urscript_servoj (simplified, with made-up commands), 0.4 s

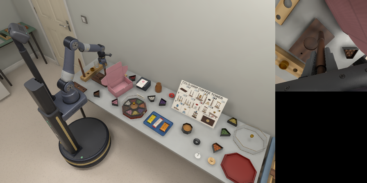R joints 2 34 87 0 59 29, 512 -13 243, 0 0 -100, -52 -86 0, 19. Torso joints 513. Base. Camera -489 -1210 1476, 54 42 -73, 58 -81 -4
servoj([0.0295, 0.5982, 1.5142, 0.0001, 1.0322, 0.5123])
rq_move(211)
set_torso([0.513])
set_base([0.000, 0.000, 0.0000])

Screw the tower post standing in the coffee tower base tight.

servoj([0.0257, 0.5957, 1.5206, -0.0050, 1.0221, 1.4801])
rq_move(255)
set_base([0.000, 0.000, 0.0001])
